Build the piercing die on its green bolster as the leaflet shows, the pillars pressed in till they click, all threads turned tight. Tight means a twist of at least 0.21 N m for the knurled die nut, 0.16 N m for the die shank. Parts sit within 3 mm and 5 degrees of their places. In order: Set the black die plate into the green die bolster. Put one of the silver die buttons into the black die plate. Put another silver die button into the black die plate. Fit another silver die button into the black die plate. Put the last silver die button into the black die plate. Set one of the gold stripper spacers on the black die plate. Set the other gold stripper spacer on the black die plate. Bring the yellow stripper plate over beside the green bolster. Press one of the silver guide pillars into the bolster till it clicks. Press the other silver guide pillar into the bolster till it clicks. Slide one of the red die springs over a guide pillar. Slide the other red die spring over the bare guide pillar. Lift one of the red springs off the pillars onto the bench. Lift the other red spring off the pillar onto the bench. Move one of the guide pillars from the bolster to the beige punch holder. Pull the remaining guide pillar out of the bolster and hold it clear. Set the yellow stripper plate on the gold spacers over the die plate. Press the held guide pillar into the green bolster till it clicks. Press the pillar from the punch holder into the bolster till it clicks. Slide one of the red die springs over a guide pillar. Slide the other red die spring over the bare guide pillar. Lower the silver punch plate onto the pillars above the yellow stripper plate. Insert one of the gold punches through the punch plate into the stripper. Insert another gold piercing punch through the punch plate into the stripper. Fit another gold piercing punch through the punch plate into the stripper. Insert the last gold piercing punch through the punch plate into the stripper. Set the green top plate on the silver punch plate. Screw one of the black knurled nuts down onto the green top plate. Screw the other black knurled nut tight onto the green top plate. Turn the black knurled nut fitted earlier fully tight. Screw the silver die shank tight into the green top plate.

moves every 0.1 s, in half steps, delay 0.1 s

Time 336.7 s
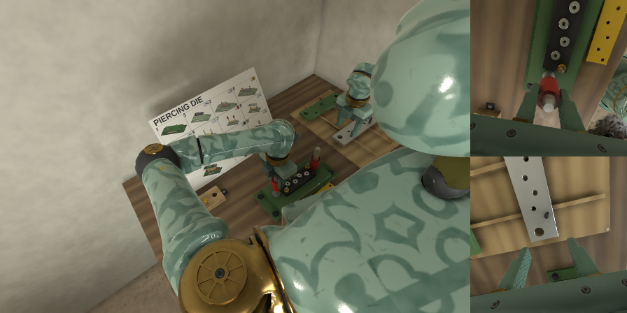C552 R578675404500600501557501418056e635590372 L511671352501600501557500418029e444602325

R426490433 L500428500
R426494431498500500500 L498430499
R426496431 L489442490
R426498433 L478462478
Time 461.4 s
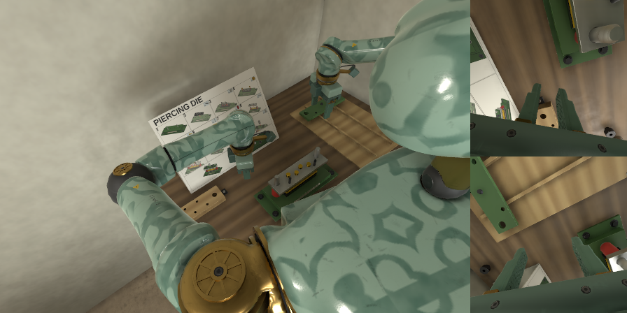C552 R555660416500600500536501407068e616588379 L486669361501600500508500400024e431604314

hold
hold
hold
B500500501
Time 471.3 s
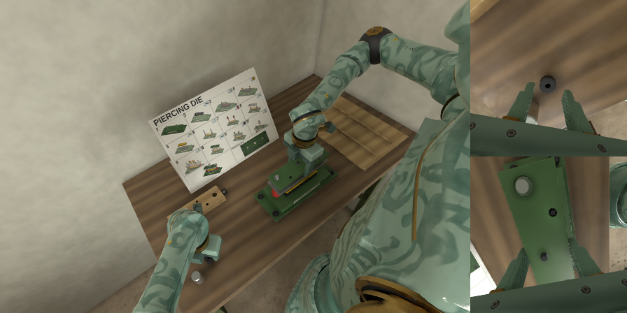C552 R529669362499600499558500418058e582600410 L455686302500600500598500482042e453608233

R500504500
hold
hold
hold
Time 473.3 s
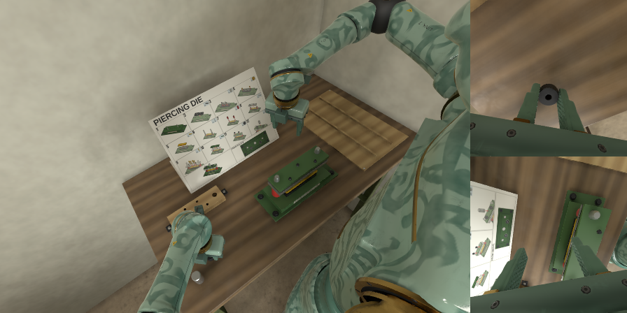C552 R522646383507599511586500449068e581578411 L456691303500600500599500487027e454611235

R519508596513462495500 L555444542500466500500
R526516590514464497474 L560450543500464500500
R529522588514464499500 L560452545500464500500
R529526586514464499500 L561454547500464500500
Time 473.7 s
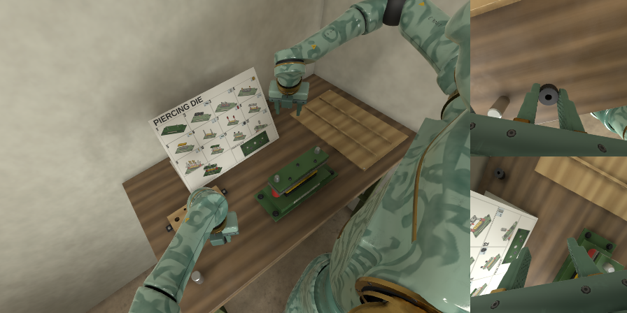C552 R526648406505597523598500478043e589575413 L469678312499600501599501515027e452607242

R528532584514464499500 L563456547500466500500
R526536580512464499500 L563460547500466500500
R519540578513464501500 L565462548500464500500
R512542577513464501500 L565462548500464498500
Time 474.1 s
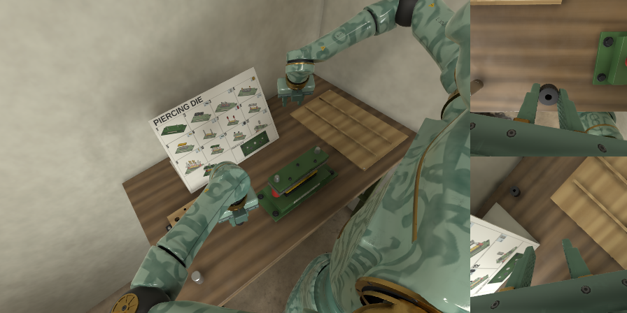C552 R531655424498594533600500505042e599578414 L482669322499600500592501539027e452603256

R504546575513464503500 L565464548500464498500
R495546571513464503500 L565466548502464500500
R482546568514464505500 L568468550502466500500
R472546564514464505500 L568470550500466500500
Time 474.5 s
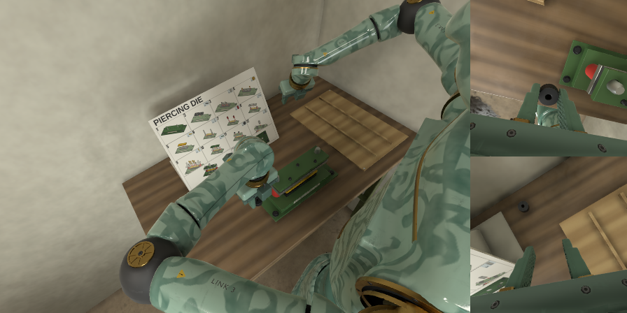C552 R531665440487591539595500532042e604583415 L497662333499600501578500562027e455597272

R463546558512464507500 L566472550500464500500
R453546554510464508500 L566476552502464500500
R446544548510462508500 L568484551502466500500
R444544540511464510500 L568492550502466500500
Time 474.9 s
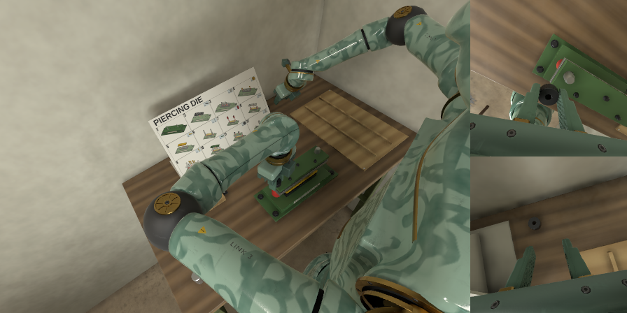C552 R523676454472587541583500556042e600590414 L511657344499600500559500581027e463590288

R453538528508470508500 L552508537502472500500
R465530517506478507500 L534520523500480498500
R481516507503488505500 L515516511500488498500
R492506500 L505504503502496500500
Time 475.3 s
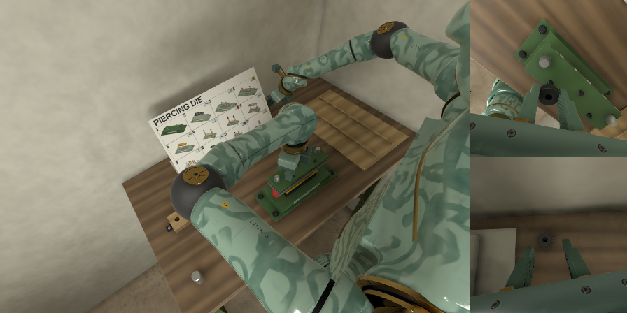C552 R514683459460583539570500572042e592598413 L521659351500600500543500590027e472589299

hold
hold
hold
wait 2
R499498496
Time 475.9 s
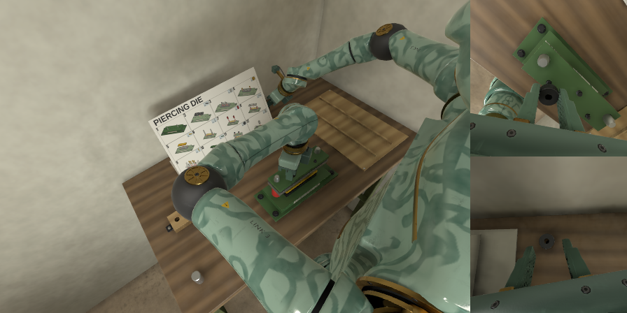C552 R514684459459583539569500572042e592599412 L521659351500600501543499590027e473590299

hold
hold
hold
L500510500e499516496
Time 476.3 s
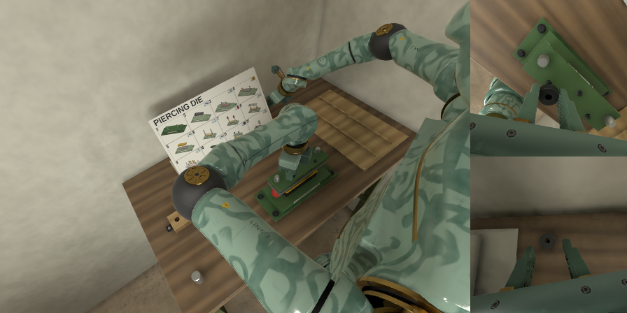C552 R514684459459583539569500572042e592599412 L521659351500600501543499590027e473590299

L498520500
R500500500 L500520500
L500512500
L500508500
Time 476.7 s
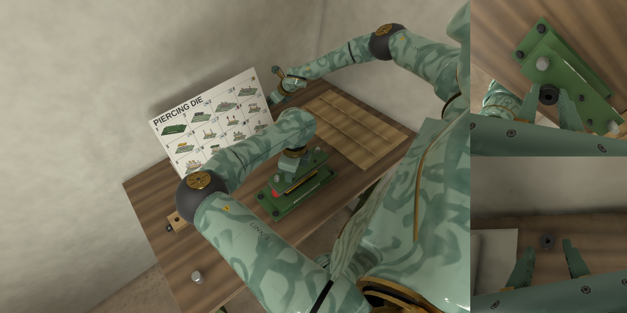C552 R514684459459583539569500572042e591599412 L521663351500600500543500590027e473593299

L500506498
L502504500
hold
hold
